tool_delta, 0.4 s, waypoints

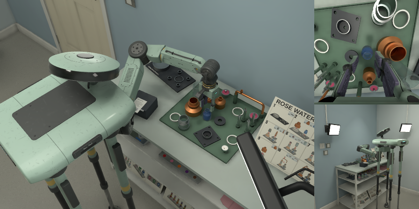R 165 1331 1165, 0 100 0, -67 0 74, 44. Base. Camera 1442, -5 75 66, 100 7 0

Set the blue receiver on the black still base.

R499502531500500500500 B500500500
